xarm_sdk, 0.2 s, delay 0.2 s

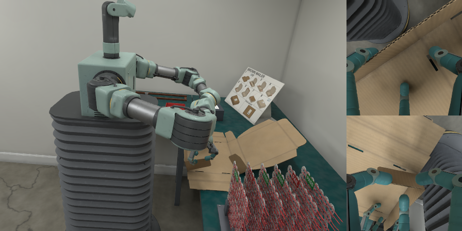R 406 -145 82, 6 15 -99, -99 13 -4, 40, tips 0 -29 133, 24 14 132, -24 13 132. L 395 107 30, -27 4 -96, 12 99 1, 88, tips 0 53 147, 44 -29 147, -43 -24 146. Base. Camera 267 -1028 661, 2 91 -41, 100 1 7
right.set_servo_cartesian([405.5, -145.2, 82.0, -177.5, 9.1, -96.8])
right.set_gripper_position(241)
right.move_thumb(0.0, -29.1, 132.6)
right.move_index(24.4, 13.7, 132.2)
right.move_middle(-23.8, 13.5, 132.5)
left.set_servo_cartesian([394.6, 107.0, 29.7, 179.5, -16.0, 173.5])
left.set_gripper_position(525)
left.move_thumb(0.0, 53.2, 146.9)
left.move_index(44.5, -28.8, 146.5)
left.move_middle(-43.0, -24.2, 146.3)
base.move(0.0, 0.0, 0.0)

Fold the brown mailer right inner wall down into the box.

right.set_servo_cartesian([390.2, -208.8, 55.8, -170.3, 18.6, -81.0])
right.set_gripper_position(264)
right.move_thumb(0.0, -30.0, 133.3)
right.move_index(26.4, 14.5, 132.7)
right.move_middle(-25.6, 14.7, 133.0)
left.set_servo_cartesian([400.3, 118.8, 22.8, 182.1, -17.7, 158.7])
left.set_gripper_position(499)
left.move_index(42.4, -26.5, 146.5)
left.move_middle(-40.7, -22.2, 147.8)
